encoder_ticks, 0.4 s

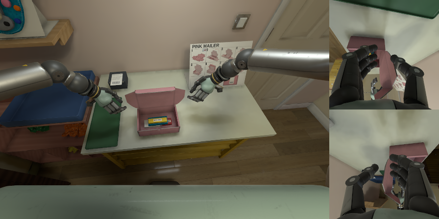R joints 99 42 -123 88 -33 25 -36, 617 -157 159, 10 54 -83, -99 3 -10, 26, tips 0 -23 145, 23 21 147, 0 21 147, -23 21 147. L joints 89 62 -104 105 -49 7 -36, 548 237 152, 20 -44 -88, 97 22 10, 31, tips 0 24 144, 23 -24 146, 0 -24 146, -23 -23 146. Torso joints 799. Base. Head 0 55. Camera 127 1 714, 57 0 -82, 0 -100 0
3175,2530,650,3044,1671,2330,1635,26,0,-23,145,23,21,147,0,21,147,-23,21,147,3059,2757,860,3243,1494,2128,1641,31,0,24,144,23,-24,146,0,-24,146,-23,-23,146,799,0,0,2048,2047,2674

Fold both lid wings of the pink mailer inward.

3179,2522,655,3042,1669,2327,1641,27,0,-23,145,23,21,147,0,21,146,-23,21,146,3071,2766,841,3188,1549,2196,1613,26,0,23,145,23,-21,146,0,-21,146,-23,-20,146,794,0,0,2048,2046,2674
